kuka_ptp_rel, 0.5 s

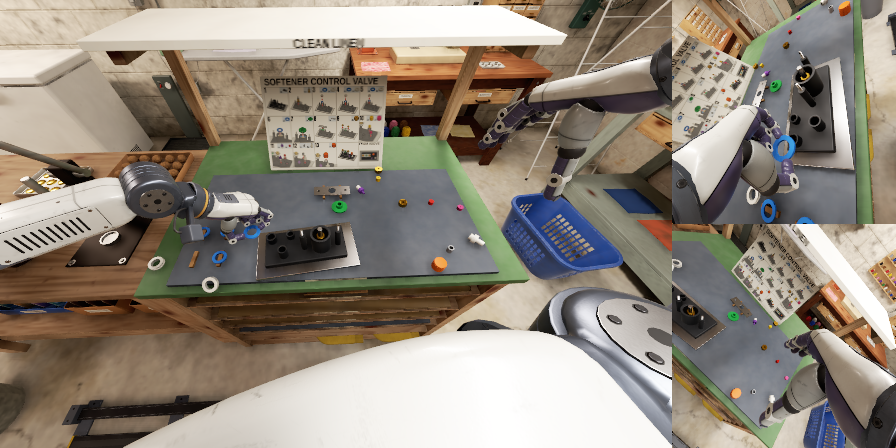R joints 72 110 -23 139 -68 87 -141, 290 -346 1195, 0 0 -100, 100 0 0, 96, tips 15 -12 123, 21 106 124, 4 106 125, -13 107 122, -28 104 102. L joints 90 47 -98 114 89 -46 -4, 478 74 949, 0 0 -100, -34 94 0, 19, tips 17 -23 106, 17 -70 108, 6 -44 65, -10 -41 58, -21 -41 52. Torso joints 691. Base. Head -18 53. Camera 121 -23 1394, 58 -19 -79, -31 -95 0

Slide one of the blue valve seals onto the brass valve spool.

R: PTP_REL {A1 -0.37, A2 -0.38, A3 0.82, A4 -0.13, A5 0.11, A6 0.46, A7 0.30}
L: PTP_REL {A1 1.77, A2 -19.47, A3 0.21, A4 -1.20, A5 -15.13, A6 -3.31, A7 29.19}
L: GRIP(3.6)
SET_torso({t1 -1.3})
